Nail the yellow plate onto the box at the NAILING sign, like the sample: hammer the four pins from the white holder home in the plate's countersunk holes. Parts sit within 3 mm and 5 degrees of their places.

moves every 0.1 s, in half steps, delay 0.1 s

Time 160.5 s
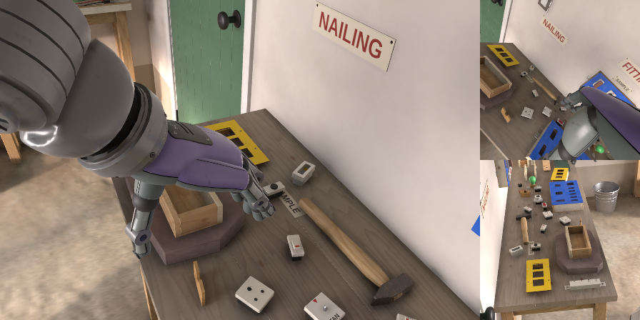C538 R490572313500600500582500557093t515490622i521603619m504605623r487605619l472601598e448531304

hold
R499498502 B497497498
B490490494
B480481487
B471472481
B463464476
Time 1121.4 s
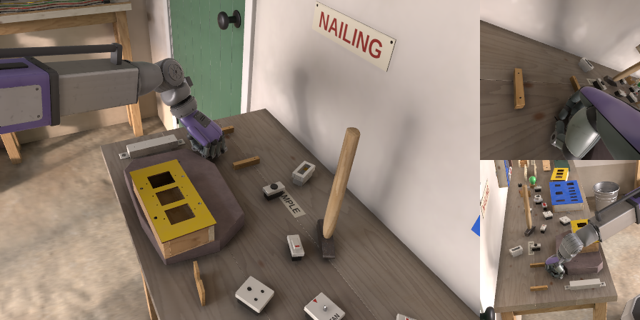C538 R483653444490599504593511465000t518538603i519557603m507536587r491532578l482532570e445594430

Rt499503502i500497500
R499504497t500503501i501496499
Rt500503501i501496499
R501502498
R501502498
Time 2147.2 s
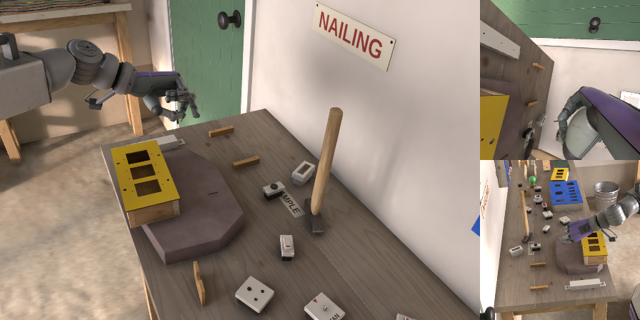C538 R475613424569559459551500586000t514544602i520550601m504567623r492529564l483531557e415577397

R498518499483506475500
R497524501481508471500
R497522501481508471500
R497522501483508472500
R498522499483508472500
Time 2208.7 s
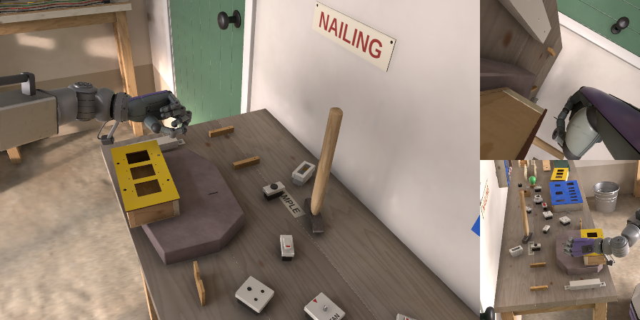C538 R475621424579521442559499581000t518543603i520552603m506538588r492529564l482531557e409600408

Rm499507509
hold
hold
Rm501494500
Rm500507507
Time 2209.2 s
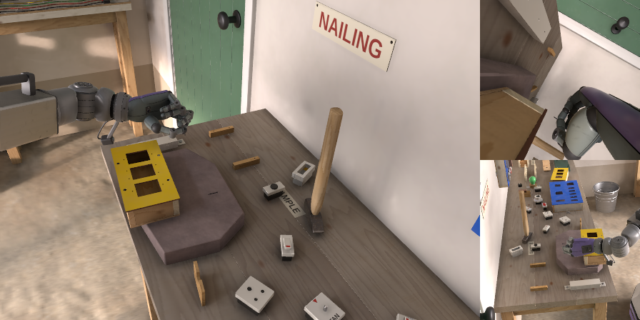C538 R475621424579521442559499581000t518543603i520552603m505545598r492529564l482531557e409600408

Rm500509508
Rm500509508
Rm500506506
Rm500503504
Rm499504504
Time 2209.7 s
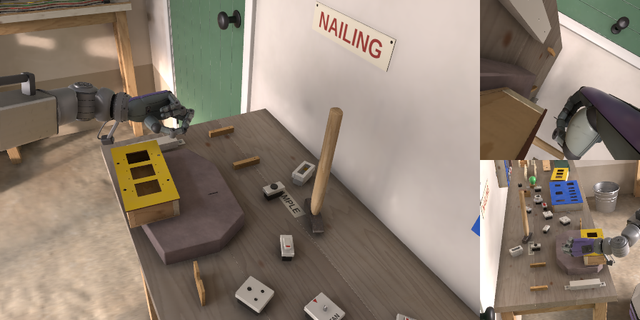C538 R475621424579521442559499581000t518543603i520552603m505553607r492529564l482531557e409600408

Rm500503504
hold
hold
Rm500494500
Rm500494500
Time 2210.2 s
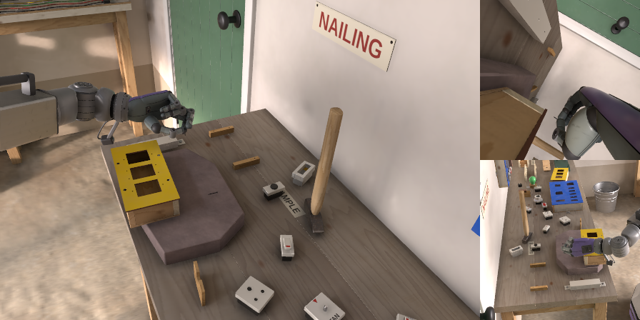C538 R475621424579521442559499581000t518543603i520552603m505556612r492529564l482531557e409600408

Rm500494500
Rm500494500
Rm500494500
Rm500494500
Rm501494500
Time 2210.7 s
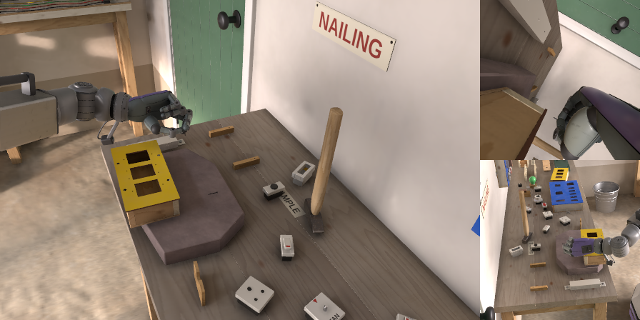C538 R475621424579521442559499581000t518543603i520552603m504547612r492529564l482531557e409600408

Rm501494499
Rm501495498
Rm500498499
Rm500499498
hold
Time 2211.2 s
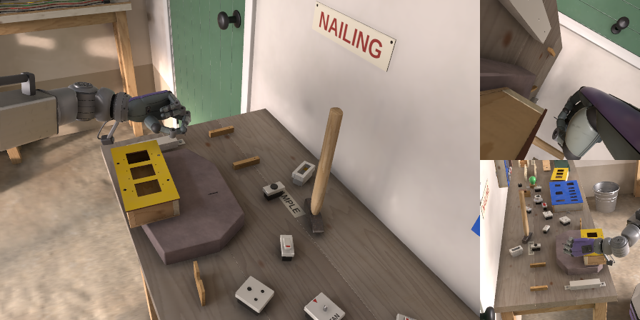C538 R475621424579521442559499581000t518543603i520552603m505540611r492529564l482531557e409600408

Rm500501499
Rl500499505
Rm500502501
Rm500502502
Rm500502503l501500504
Rl502500504
Rm500500502
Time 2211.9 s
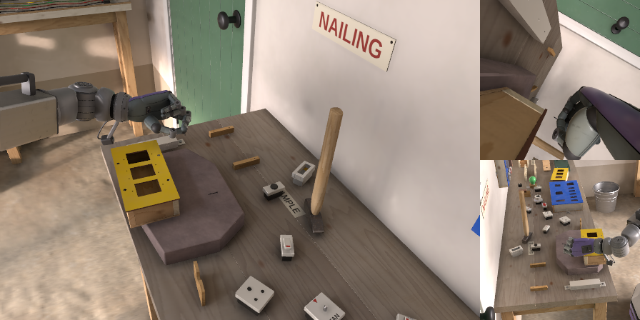C538 R475621424579521442559499581000t518543603i520552603m505542612r492529564l482529561e409600408

hold
hold
hold
hold
R493496493498500499500
R485492486494500498500
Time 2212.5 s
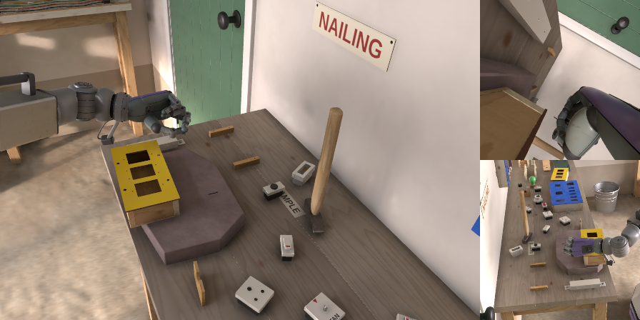C538 R475621424579521442559499581000t518543603i520552603m505542613r492529564l482529564e409600408

R475490476492500497500
R468488469489502498500
R465490465489502498500
R466490468492500497500
R468494469
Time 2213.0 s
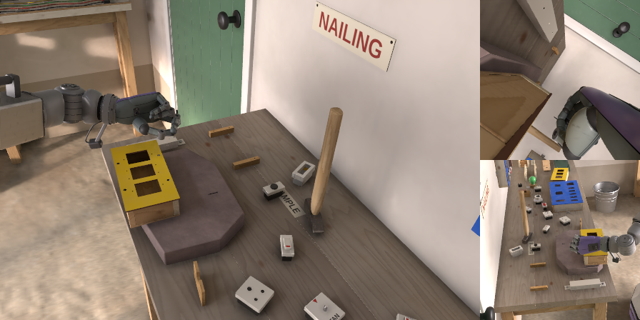C538 R468619418579515441560503580000t518543603i520552603m505542613r492529564l482529564e403599403

R471496471498500499500
R478500476
R483500482
R489500488
hold
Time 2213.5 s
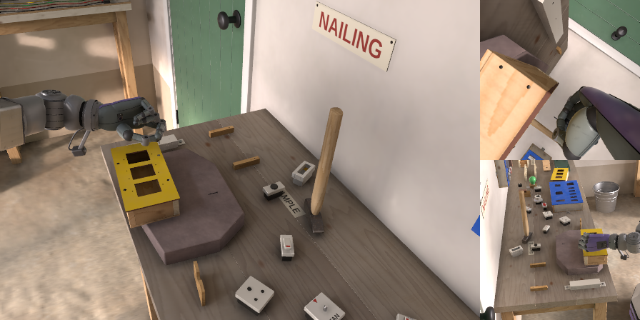C538 R462619412579513441559504580000t518543603i520552603m505542613r492529564l482529564e397599397

hold
hold
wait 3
R501506498497500501500
R501514498
R501518498497500501500
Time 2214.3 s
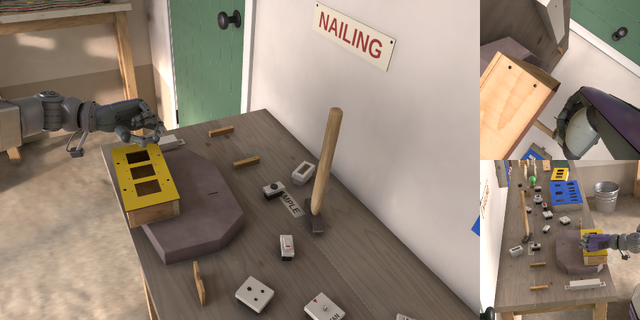C538 R461620412579513440559505580000t518543603i520552603m505542613r492529564l482529564e397600397

R499518497
hold
hold
R501498498500500500500
hold
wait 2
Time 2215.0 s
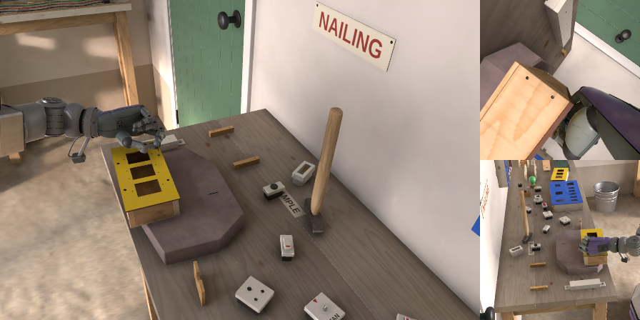C538 R462623412579512440559506580000t518543603i520552603m505542613r492529564l482529564e397603397

hold
R498498499
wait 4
R499522497
R499540497
R501534498
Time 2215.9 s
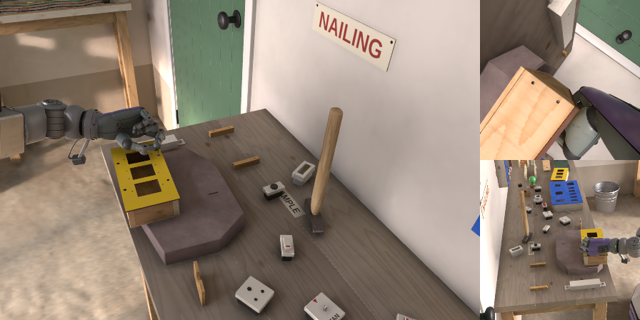C538 R461625412579512440559506580000t518543603i520552603m505542613r492529564l482529564e397604397

Rm500499497l501500502
R501506498m500500498
R501498498m500501498
R501496498m500501498
hold
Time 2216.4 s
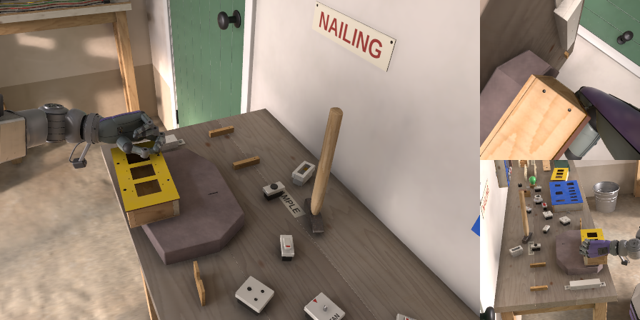C538 R461626412579513440560506580000t516543602i520552602m505541611r492529564l482529566e397606397

Rm500500499
Rm500500501
Rm500498501
Rm500501503
Rm500511507
Rm500509505
Rm500510505
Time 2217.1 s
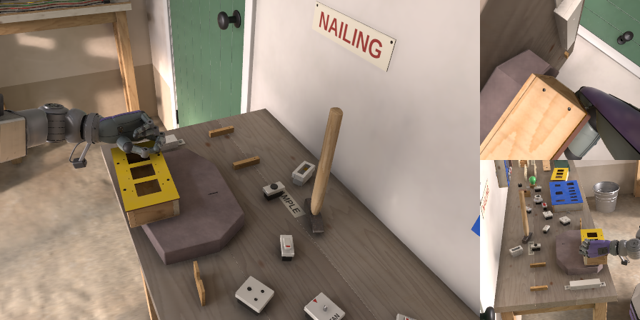C538 R461626412579512440559506580000t516543602i520552602m505542612r492529563l482529566e397606397

Rm500510504
Rm501510504
Rm500510504
Rm500511503
Rm499510503
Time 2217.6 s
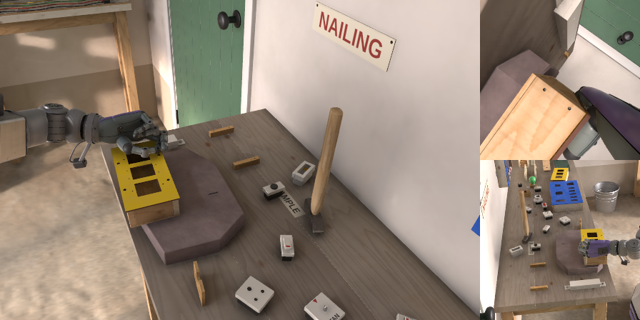C538 R461626412579512440559506580000t516543602i520552602m505558619r492529563l482529566e397606397

Rm500510502
Rm500510502
Rm500510501
Rm500510501
Rm500510500
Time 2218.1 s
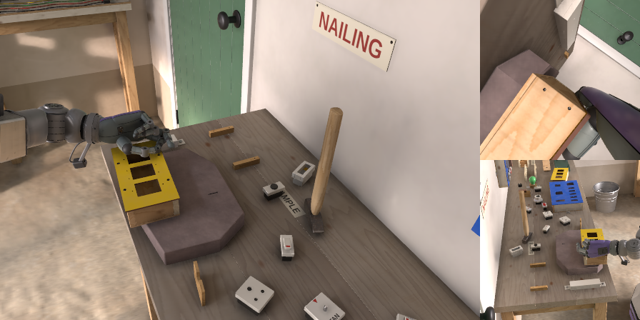C538 R461626412579512440559506580004t516544602i520552602m504574623r492529563l482529566e397606397

Rt500499501i499504501m500472483r499501511l500504505
Rt501493502i499508502m501459469
R499500497t500492501i499510502m503464472
Rt500492501
Rt499495501m500496494r500501503
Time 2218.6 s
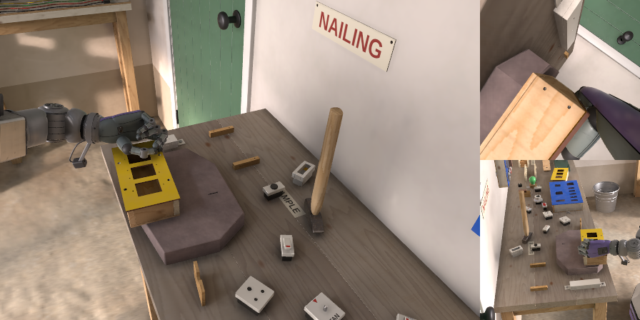C538 R461626412579512440559506580000t517538603i519559604m505543599r492530573l481532571e397606397

Rm500498497r500501503
Rt499499500m500498497
Rt501500500m500498497r499501503
Rm500498497
Rt501501500m500499497
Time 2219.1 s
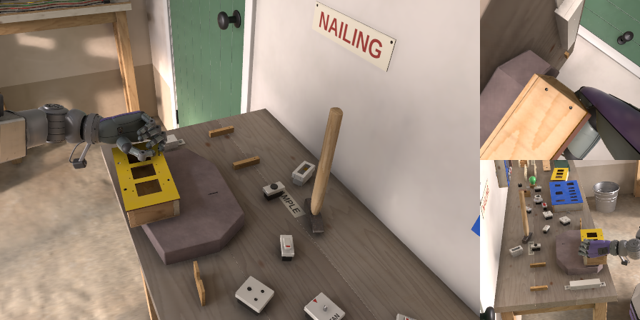C538 R461627412579512440559506580001t517534604i519562604m506538591r491531577l481532571e397606397

hold
Rm500499498
Rm500499498
R501496498
R501492498
R501488498m500500499
R499482497
R499472497
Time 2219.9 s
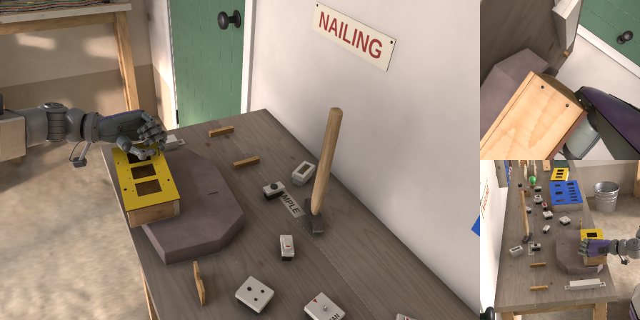C538 R461625412579512440559506580000t517535604i519562604m506536587r491532578l481532571e397605397

R499464497
R499458497
R499460497
R501468498
R500476500
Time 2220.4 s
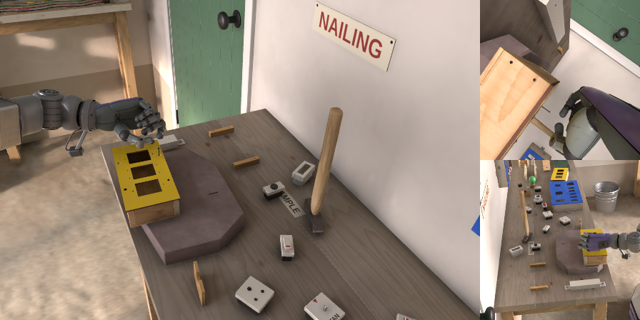C538 R461617412579513440559506580000t517535604i519562604m506536587r491532578l481532571e397598397

hold
hold
hold
R499492494507502504500
R498484492515506510500
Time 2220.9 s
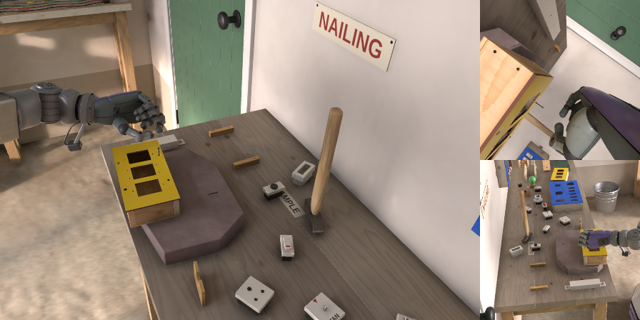C538 R461615412579513440560506580000t517535604i519562604m506536587r491532578l481532571e396596397

R497474491523510515500
R496470488527512520500
R494466487531512523500
R495466485531512523500
R495470485531514523500
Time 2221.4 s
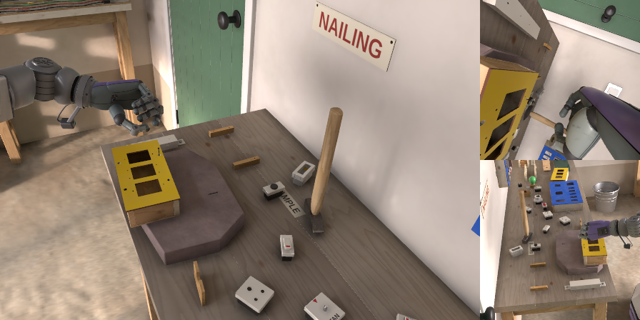C538 R460609410570537439566499575000t517535604i519562604m506536587r491532578l481532571e398584395

R497476486531514523500
R497482486531512523500
R495488485532512521500
R495494485532514521500
R497496486531514523500
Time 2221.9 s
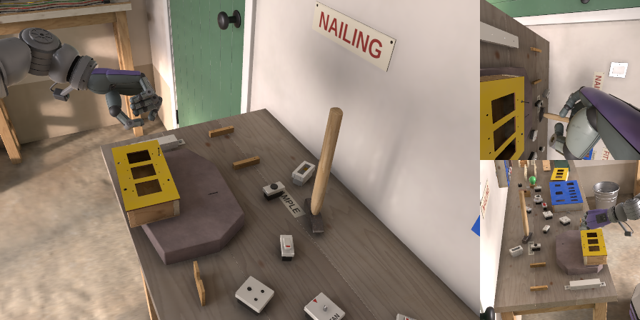C538 R458606407554565446575493566000t517535604i519562604m506536587r491532578l481532571e401571391

R497498486531512523500
R497498483531512523500
R495498485531514523500
R495498485531514523500
R498498484531512523500
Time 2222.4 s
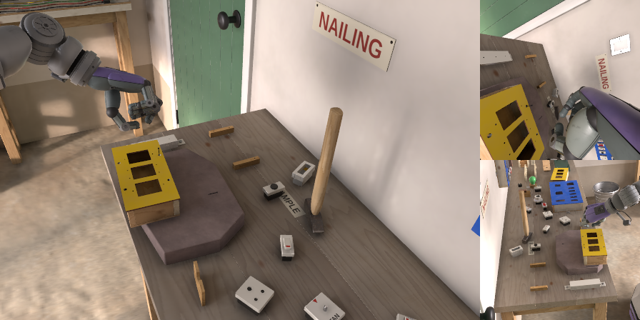C538 R457607404534586461583493555000t517535604i519562604m506536587r491532578l481532571e405564384

R497500483533512522500
R497500483532512521500
R497500483531514523500
R497500483531514523500
R497500483531512523500
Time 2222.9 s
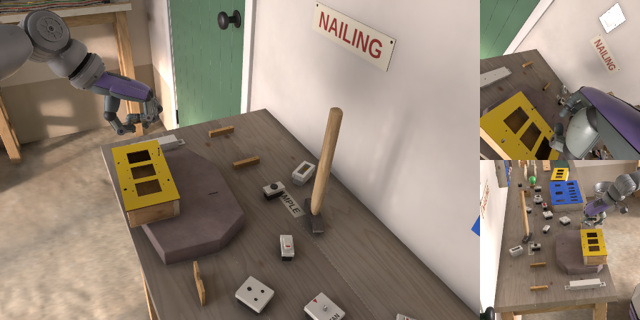C538 R455607402513598484590496544000t517535604i519562604m506536587r491532578l481532571e410560374

R497500483526510519500
R499500487519508515500
R500500493512504508500
hold
hold
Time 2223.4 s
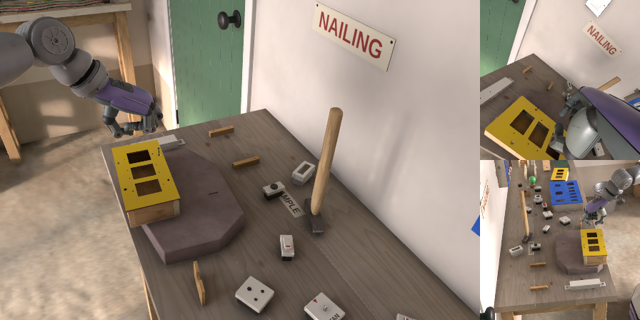C538 R454608400500600500593500538000t517535604i519562604m506536587r491532578l481532571e414559366

hold
Rt500499502i499503502m500501501
Rt501487512i498516505m500506508r500502505l501500502
Rt500460518i497543506m498538527r497518525l498508515
Rt499441507i501557498m497572524r493561536l491536531
Rt495443490i504551489m499584507r496584522l487575518
Rt495464484i505529488m500561491r498575500l487580493
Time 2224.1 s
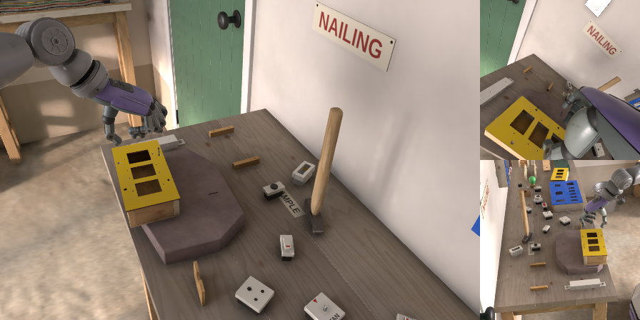C538 R454608400500600500593500538071t518500622i516601612m504570613r488550604l479541587e414559366

Rt499483487i503513492m501528489r502542488l495554481
Ri501504497m500510494r502516492l500521484
Rt502497496r501511493l501508491
Rl500505493
Rt500503502i500494505m500497504r500499502l502496504
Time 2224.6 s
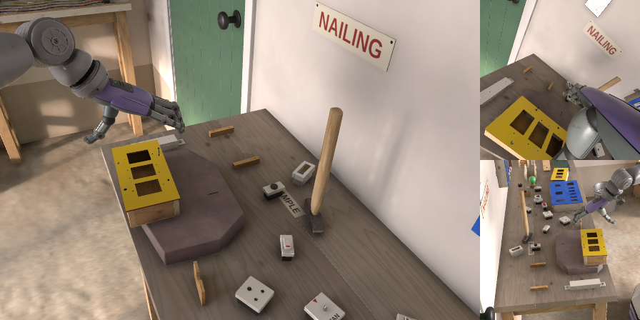C538 R454608400500600500593500538093t515463605i521631599m504631603r487627604l468621582e414559366

Rt500507505i500491508m500493507r500492507l503491510
Rt500509508i500488510m500490509r500488510l503491510
Rt500510509i500489509m500489509r500494505l502494506
Rt500510506i500494504m500494504r500495504l501499501
Rt500506503i500496502m500495503r500496503l500499501
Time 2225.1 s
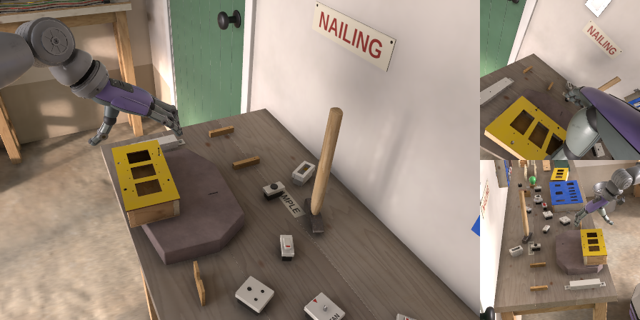C538 R454608400500600500593500538093t515471612i521619609m504622612r487621610l471613589e414559366

Rr500497502
Ri500499501l500499501
Rt500501500
Rt500500501i500499501m500499501
Rt500500499i501500500m500500501
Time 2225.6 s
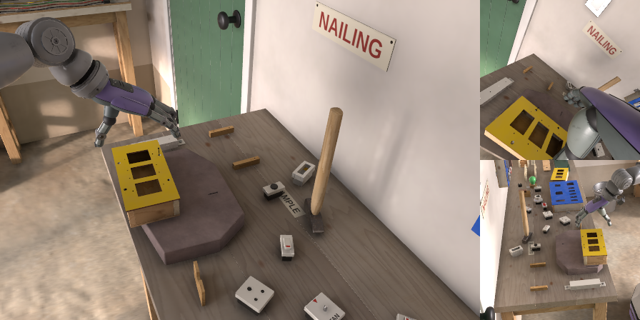C538 R454608400500600500593500538093t515478616i521615612m504617615r487617612l471612590e414559366

Rt500500499
Rt500500499
hold
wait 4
R499508497
R499522497500502500500
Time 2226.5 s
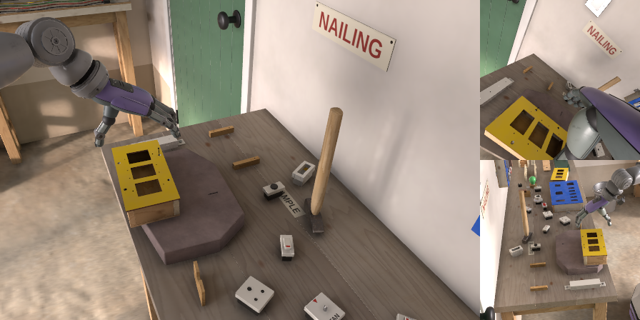C538 R454608400500600500593500538093t515479616i522615612m504617616r487617612l471612590e414559366

R498542499
R500554500
R501564498
R501564498
R499556497500502500500
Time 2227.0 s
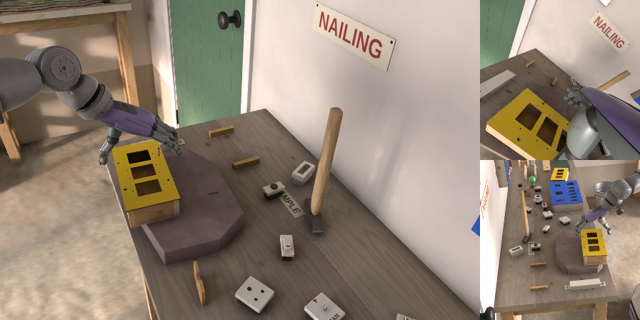C538 R454620400500600500593500537093t515479616i522615612m504617616r487617612l471612590e414567366

R499546497
R499538497
R501534498
R499530497
R499522497
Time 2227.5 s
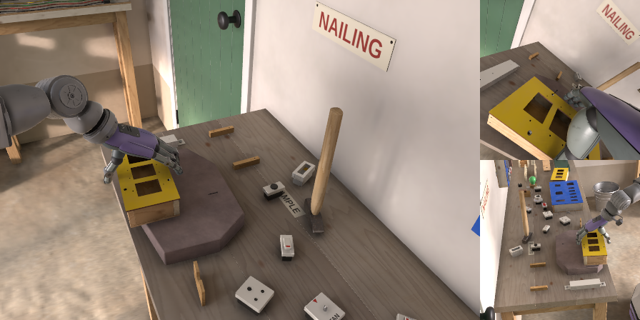C538 R454632400500600500593500536093t515479616i522615612m504617616r487617612l471612590e414577367

R499512497
hold
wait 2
Rt500503502i499497502m500495503r500497502l500498502
Rt500505503i499496503m500494504r500495503l500497503
Ri500496503m500494503r500495503l500496503
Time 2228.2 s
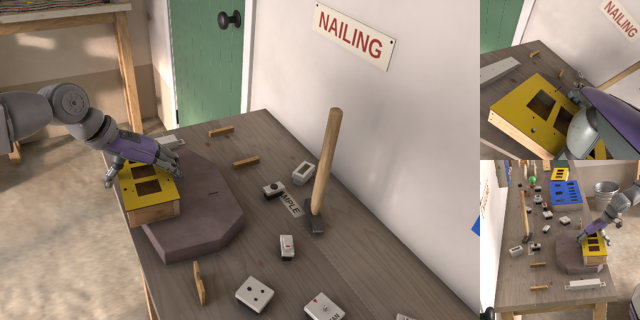C538 R454634400500600500593500536093t515479616i522615612m504616617r487617613l471612591e414580367

Rt500503501i500495503m500494503r500495503l500495504
Ri500499500m500494503l500495503
Rt500501500r500496502l500495504
Rt500502501i500501499m500495501r500496503l500495503
Rt500503502m500495501r500501500l500496503
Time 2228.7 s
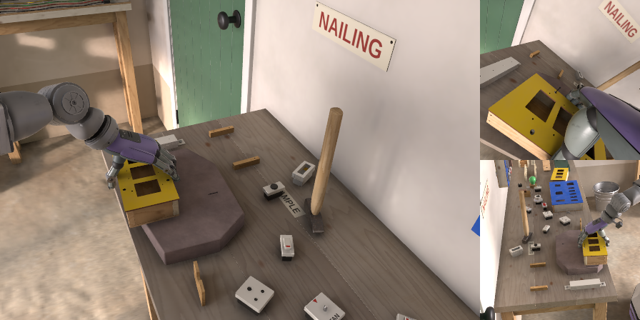C538 R454634400500600500593500536093t515484619i521611615m504606622r487610617l471605596e414580367

Rt500504502i500501499m500496500l500497502
Rt500504502m500494500
Rt501500500i500501500l500502499
Rt500505501m500499500r500497501l501500500
Rt500519503i500494503m500497501r500495502l500499501
Rt501532503i500487504m500492501r500495502l500498501
